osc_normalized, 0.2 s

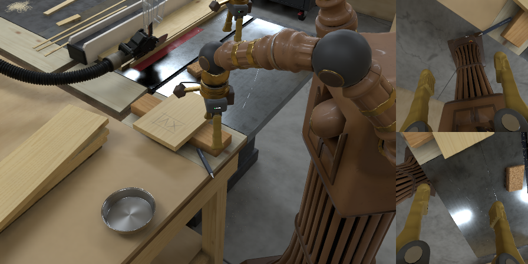R 301 -452 1144, 10 3 -99, 10 -99 -2, 100. L 430 -22 1133, 0 0 -100, 0 -100 0, 100. Camera 562 746 1833, -9 -73 -67, -99 13 -1

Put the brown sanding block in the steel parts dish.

[0.035, -0.276, -0.179, 0.028, -0.151, 0.133, -1.00, 0.000, 0.000, 0.000, 0.000, 0.000, 0.000, -1.00]
